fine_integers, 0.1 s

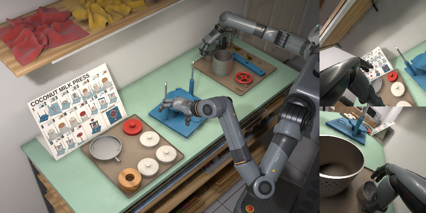R 701 -330 842, 0 0 -100, 51 86 0, 69, tips 17 4 124, 27 89 125, 6 90 125, -13 40 67. L 489 398 1068, 35 0 -94, -94 1 -35, 96, tips 17 13 122, 29 -106 123, 6 -107 125, -18 -107 121. Base. Camera -81 1382 2236, 39 -59 -70, -83 -55 0
70145,-32953,84152,8276,30287,-35,6930,1709,366,12373,2745,8935,12479,560,8957,12455,-1311,4027,6671,48902,39844,106757,-20204,20343,-3707,9600,1688,1264,12196,2906,-10599,12348,560,-10692,12459,-1799,-10700,12100,0,0,0

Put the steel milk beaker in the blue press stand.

70160,-32952,82835,8153,30309,-27,6956,1721,353,12371,2756,8956,12478,560,8978,12456,-1308,4099,6679,48869,39827,106776,-20198,20340,-3701,9600,1683,1261,12197,2906,-10595,12350,560,-10687,12460,-1799,-10704,12098,-1,0,2
